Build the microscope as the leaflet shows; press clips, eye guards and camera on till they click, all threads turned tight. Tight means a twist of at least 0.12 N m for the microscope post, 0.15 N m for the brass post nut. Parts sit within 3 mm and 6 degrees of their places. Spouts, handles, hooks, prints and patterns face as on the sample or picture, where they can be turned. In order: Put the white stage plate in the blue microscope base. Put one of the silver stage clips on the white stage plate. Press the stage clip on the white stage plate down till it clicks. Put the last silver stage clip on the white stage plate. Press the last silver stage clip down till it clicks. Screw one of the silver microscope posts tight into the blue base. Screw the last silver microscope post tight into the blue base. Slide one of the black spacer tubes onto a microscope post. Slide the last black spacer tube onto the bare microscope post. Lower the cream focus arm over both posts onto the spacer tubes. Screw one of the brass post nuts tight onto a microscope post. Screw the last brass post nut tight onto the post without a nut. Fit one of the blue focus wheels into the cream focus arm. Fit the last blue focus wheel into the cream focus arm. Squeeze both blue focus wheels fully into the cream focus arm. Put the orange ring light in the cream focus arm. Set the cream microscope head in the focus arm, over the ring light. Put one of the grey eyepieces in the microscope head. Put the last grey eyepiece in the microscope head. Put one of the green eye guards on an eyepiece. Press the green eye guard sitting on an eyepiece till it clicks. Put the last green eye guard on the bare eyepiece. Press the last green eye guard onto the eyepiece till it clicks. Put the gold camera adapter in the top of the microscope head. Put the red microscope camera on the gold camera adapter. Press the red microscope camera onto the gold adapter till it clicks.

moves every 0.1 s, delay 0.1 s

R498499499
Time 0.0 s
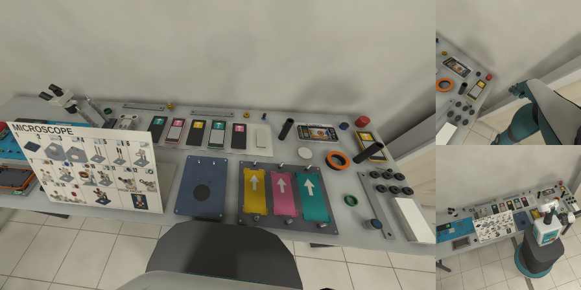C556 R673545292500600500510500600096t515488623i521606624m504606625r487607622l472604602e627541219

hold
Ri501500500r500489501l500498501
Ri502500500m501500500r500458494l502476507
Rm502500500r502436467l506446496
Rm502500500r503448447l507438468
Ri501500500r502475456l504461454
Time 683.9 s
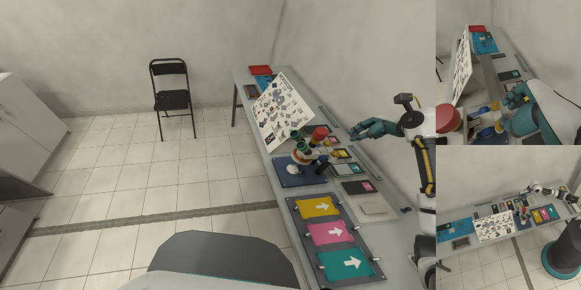C550 R627610352454588514548512587037t515521625i524573626m506573626r490540566l478539560e612594252

R478512503506483508500t500472498i500526498m500528499
R478512503506483509500
R479513503505483508500i500505499
R479512504505483508500
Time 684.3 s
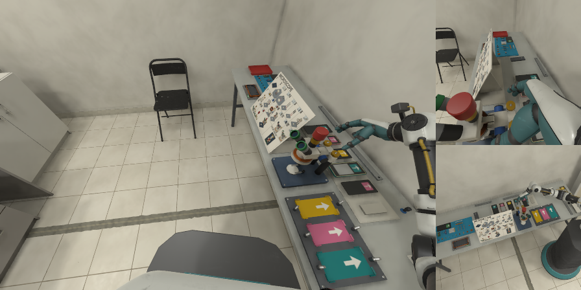C550 R619614353443582509529510595096t515490623i524604625m507605625r490540566l478539560e611595253

R478512504506483508500
R478512503505483508500
R480510503505485508500
R481509503504486507500
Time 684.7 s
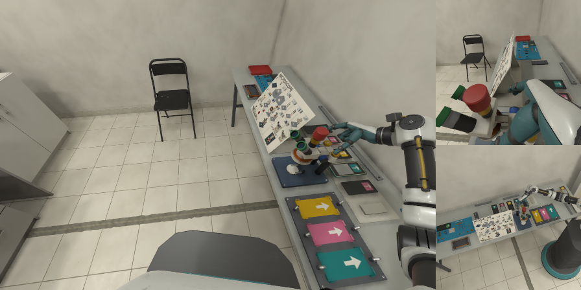C550 R611620354434575500506505600096t515488623i524606624m507606625r490540566l478539560e607597259

R485507502504489505500
R489504501503492503500
R494501500501496502500
hold
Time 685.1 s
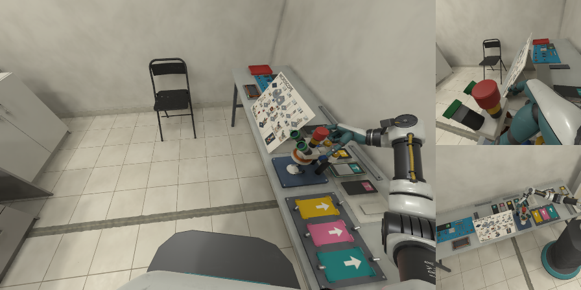C550 R605623355428570493489499599096t515488623i524606624m507606625r490540566l478539560e604597265

R499498499500500500500
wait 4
R498498499
hold
hold
hold
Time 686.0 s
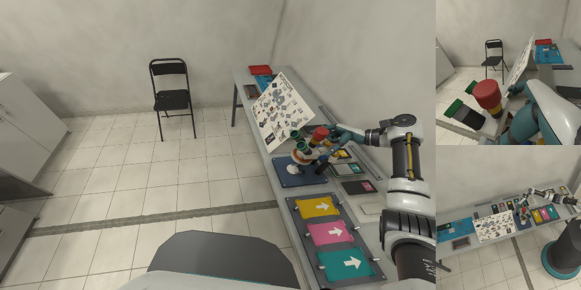C550 R605623355428569492489500599096t515488623i524606624m507606625r490540566l478539560e603597266

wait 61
R494503499
R489508499
R486510498
R487509497
R489508497
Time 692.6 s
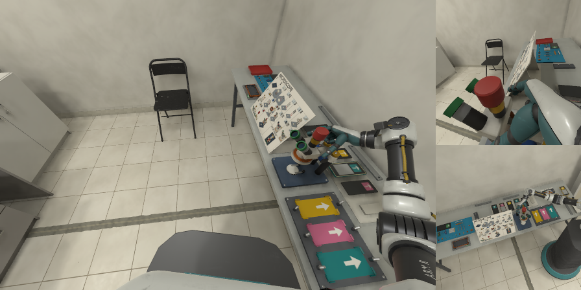C550 R602626355428569492489500599096t515488623i524606624m507606625r490540566l478539560e602599265

R489508498499500500500
hold
R496501499
hold
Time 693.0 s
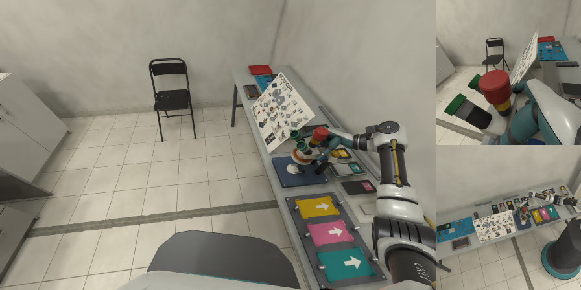C550 R599629355428569492489500599096t515488623i524606624m507606625r490540566l478539560e601602263

hold
hold
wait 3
Rt500508502i500494501m500495500
Rt500511502i500493501m500494500
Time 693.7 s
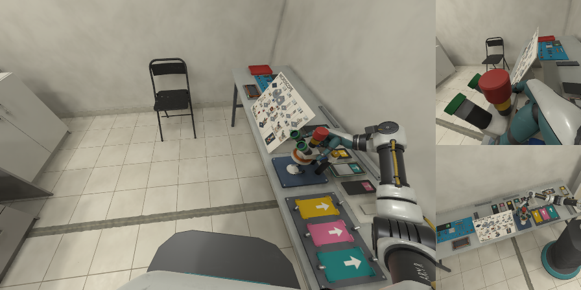C550 R599630355428569492489500599096t515489623i524604625m507605625r490540566l478539560e601602263

Ri500493500m500494500
Rt500501500i499500500m500494500
Rm500494500
Rt500505501i500495501m500498500r500500499l500500499
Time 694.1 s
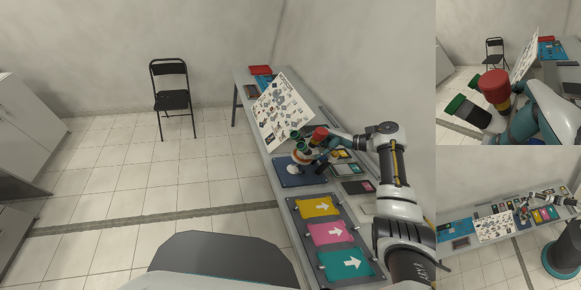C550 R599630355428569492489500599091t515494624i523601625m506600625r490540566l478539560e601602263

Rt500512502i500492501m500497501r500500498l501500498
Rt500518502i500490501m500494501r500500497l501500497
Rt500518502m500493501r500500497
Rr500500497l501500497
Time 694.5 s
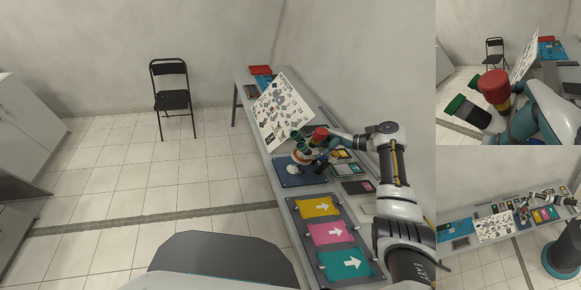C550 R599630355428569491489501599088t515496624i524599625m507599625r490540564l479539557e601602263

R498498499r500500497
Rr500500497l501500498
Rr500500497l500500498
hold
R498498499t500516501r500501497l500500498
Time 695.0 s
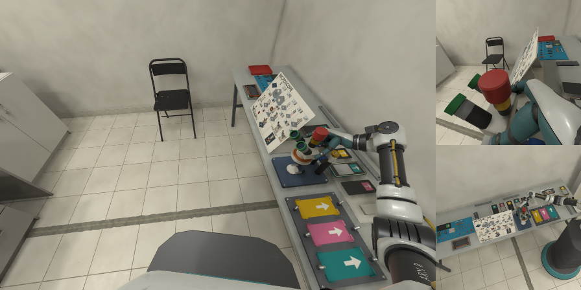C550 R599630355428569491489501599088t515497625i524599625m507600625r490540559l479539554e601602263

R497498499
R496498499
Rm500492500r499501498l500501499
hold
hold
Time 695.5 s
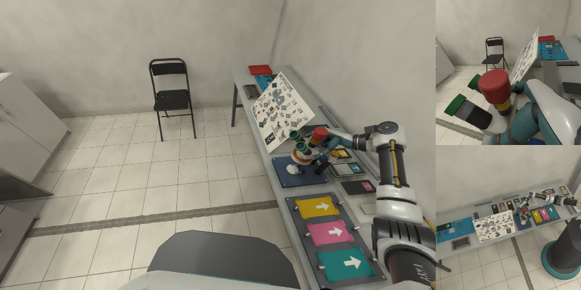C550 R598630355428569492489501599087t514497624i524599625m506599625r490541557l479540552e601602263

R496497499r500502499l500501499
hold
R496497499
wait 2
R497496500500500502500t503524501i499487502m500489500
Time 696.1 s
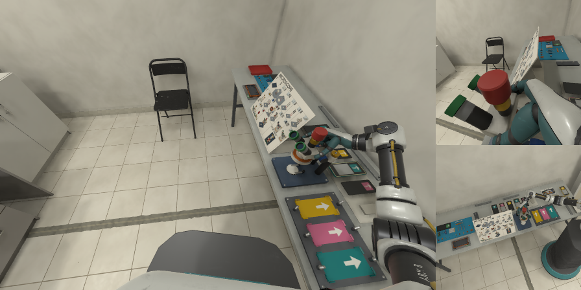C550 R598629355428569492489501599087t514497624i523599625m506599625r490543556l478541551e601602263

R497496500499500504500t504531501i499483502m500485500l500501500
R498496500499500504500t504532501
R498496500
Rt504532500
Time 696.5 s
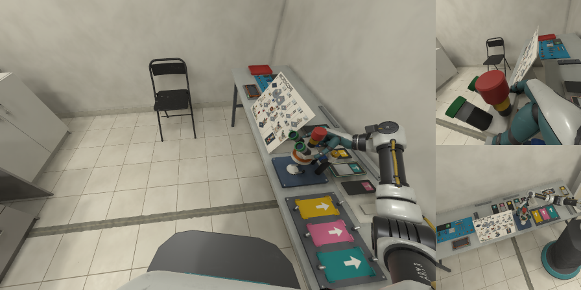C550 R598629355426567491489502599087t514497624i523599625m506599625r490543556l478542551e601602264

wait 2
R497497500
R497499500
R497500499
R497501499
hold
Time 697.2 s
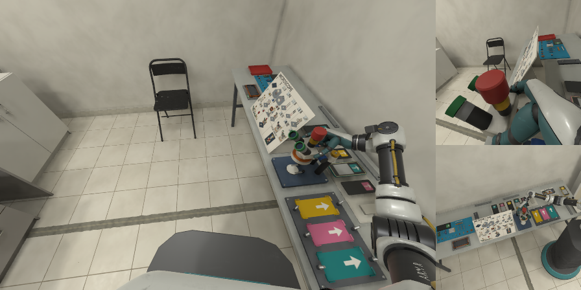C550 R598629355426567491489501599087t515497624i523599625m506599625r490543556l478542551e601602264

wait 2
R498500499t502524501i499487502m500489500
R499499500t501508501i500496501m500496500
Rt500499500i500501500m500501500
Rt500497500i500503500m500503500
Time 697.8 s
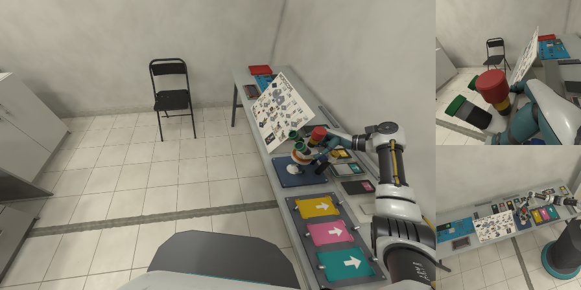C550 R598630355426566491489501599088t516497624i524599625m506599625r490543556l478542551e601602264

R499499499t499496500i500505500m500505500
Rt499493499i500506499m500507500r500498503l501498502
Rt499493498m500505500r500499503l500499503
Ri500501500m500502500r500498507l500499504
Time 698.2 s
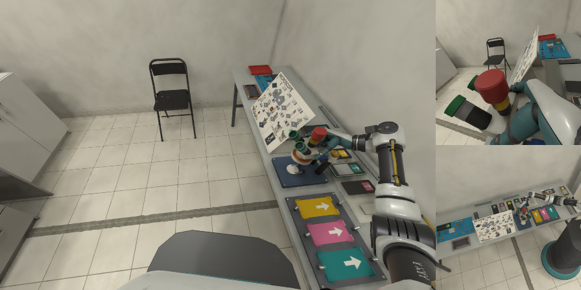C550 R598630355426566491489501599096t515488623i524606624m507606625r490542557l478541552e601601264

Rr500499504l500499503
Rr500500502l501498504
Rt500504501i500492501m500495500r500499504l501499505
Rt500504502
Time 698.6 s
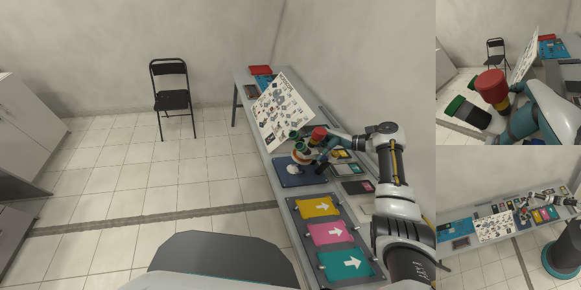C550 R598630355426566491489501599096t515485622i524606624m507607625r490541562l478539556e601601264

R499497499i500493501m500494500
Ri500501500m500495500
Rt500503501m500494500
Rt500504501i500498500m500499500
Rt499512503i500493501m500496500r500500499l500500499
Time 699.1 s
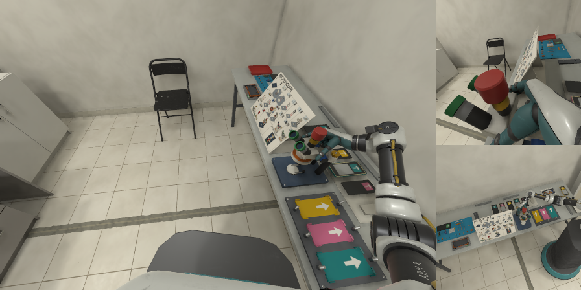C550 R598630355426566491489501599096t516487623i524601625m506600625r490540566l478539560e601601264

Rt499521505i499488502m500491501r500500497l501500497
Rt499527505i499486502m500487500
Rt498524504m500487500r500500497
Rt497523503i500485501m500486499r500500497l501500497
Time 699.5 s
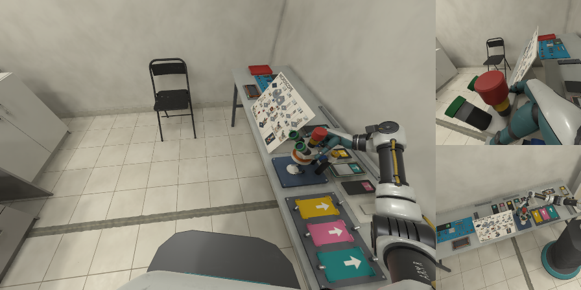C550 R598629355426566491489502599091t517493625i524599625m506599625r490540563l479539557e601601264

Rm500485500
Rr500500497
Ri499486502r500501497l500500498
hold
Rt497522503m500487500r500501498l500500498
R501499499500498502500
R502499499500497503500r499501498l500501498
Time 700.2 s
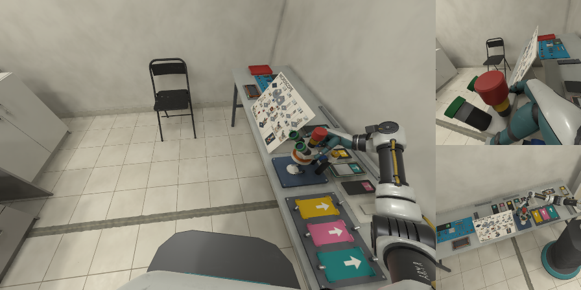C550 R598629355426566491489501599089t516493625i524597625m507598625r490541558l479539553e601601265

R502499499
hold
R501499499t495522503r500502499l500501499
hold
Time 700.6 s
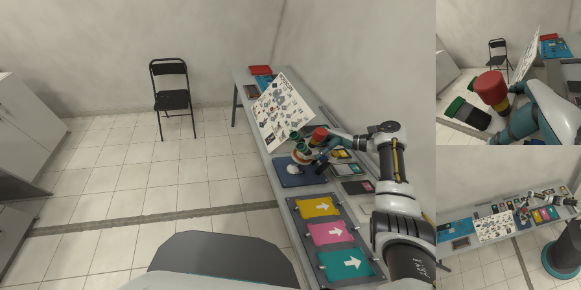C550 R599629355424564489487501599089t517493625i524597625m507598625r490541556l478540551e601600266

hold
R503498501500499503500t494529502i499483501m500483499l500501500
R505497502500499505500t494531502i499482501m500482499
R504496502500500504500
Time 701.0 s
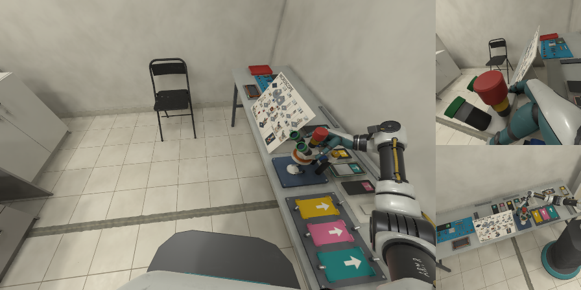C550 R599629355423563489487501599089t517493625i524597626m507597626r490543556l478542551e601599268

Rt494531502
hold
hold
R500498500501501500500
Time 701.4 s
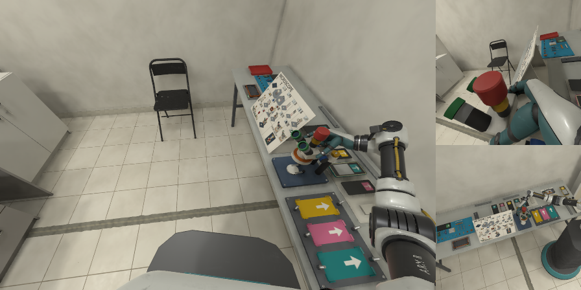C550 R600629356421561489487502599088t516493625i524596626m507597626r490543556l478542551e601599268

R498498499501502500500
R498498499501502500500
hold
R499498500
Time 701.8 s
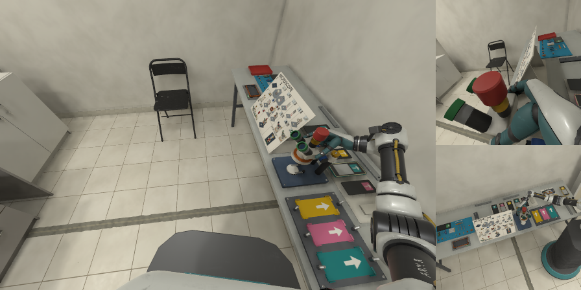C550 R599629355421561491490502599088t515493624i524596626m507597626r490543556l478542551e601600266

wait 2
R498498500
R497498500
R496498500501501500500
R495498500
hold
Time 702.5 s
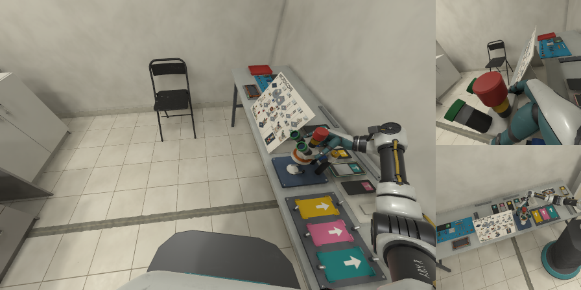C550 R598629355421561492491502600088t513493624i524596626m507597626r490543556l478542551e601601265

Rt499531503
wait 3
R495499500t501531503
R494499501500500500500
hold
hold
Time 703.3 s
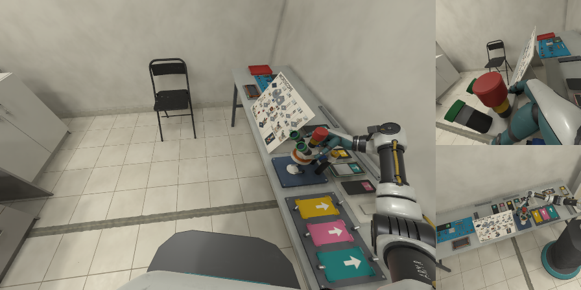C550 R598629356422561491491503600088t513492624i524595626m507597626r490543556l478542551e600601265

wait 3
R497498500t502531503m500484499
R498498500
hold
hold
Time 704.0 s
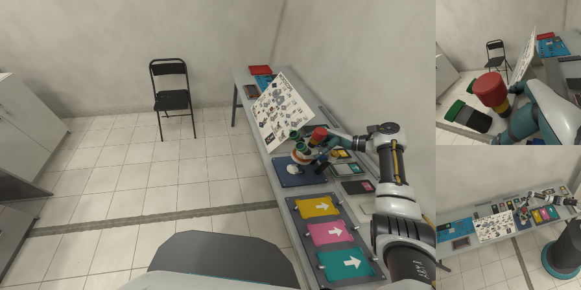C550 R598629356422561491491503600088t514493624i524596626m507597626r490543556l478542551e600601265

hold
R499498499500500500500
Rt502530503m499483499
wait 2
Rt501518503i499490501m500490500
Rt500503501i500498500m500498500
Rt500498500i500502500m500502500
Rt500497499i500504500m500504500
Rt500498499i500506500m500509500r500499501l500499501
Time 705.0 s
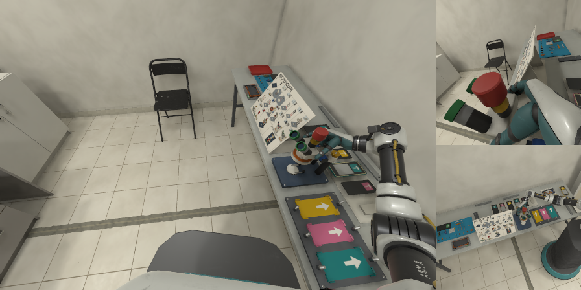C550 R598629355422561491491503600094t515489623i524598625m506598626r490543556l478542551e601601265

Ri500507499r500499502l500500503
Ri500505499r500498506l500499504
Rr500499504l501498506
Rr500497504
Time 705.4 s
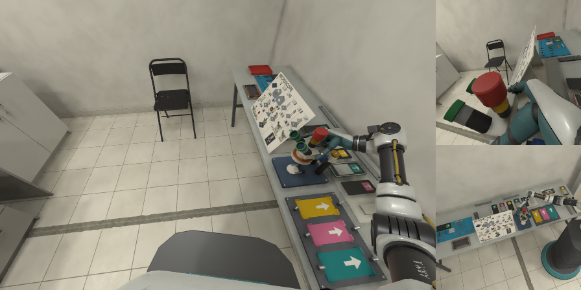C550 R598629355421561491491503600096t515488623i524605624m506606626r490541560l478541554e601601265

Rr500499505l501500502
Rl501500502
hold
Rl500499502
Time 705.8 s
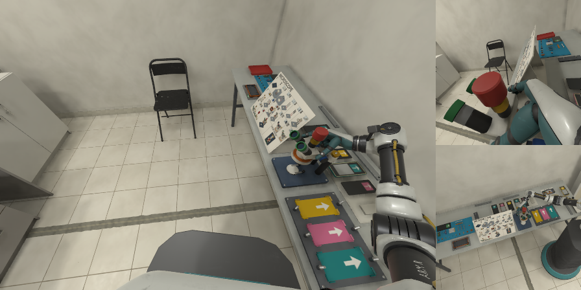C550 R598629355421561491491503600096t514488623i524606624m506607626r490540564l479540558e601601265

Rr500500501
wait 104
R508491500501500500500
R517483502
R525476503
